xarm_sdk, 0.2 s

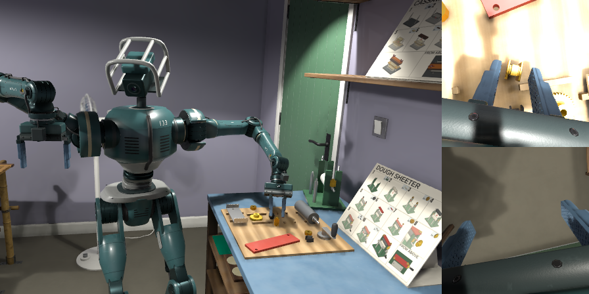R 332 -362 323, 0 -1 -100, 34 94 -1, 110. L 386 444 56, 44 -30 -85, -57 -82 0, 36. Base. Camera 1455 -366 630, -87 44 -23, 45 89 4
right.set_servo_cartesian([331.8, -362.2, 323.1, -179.7, 0.1, 159.9])
right.set_gripper_position(850)
left.set_servo_cartesian([386.4, 444.1, 56.0, -179.8, -32.0, -34.7])
left.set_gripper_position(277)
base.move(0.0, 0.0, 0.0)

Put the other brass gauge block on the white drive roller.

right.set_servo_cartesian([331.7, -362.3, 323.1, -179.7, 0.1, 159.9])
left.set_servo_cartesian([391.7, 440.7, 44.8, -179.7, -32.0, -34.6])
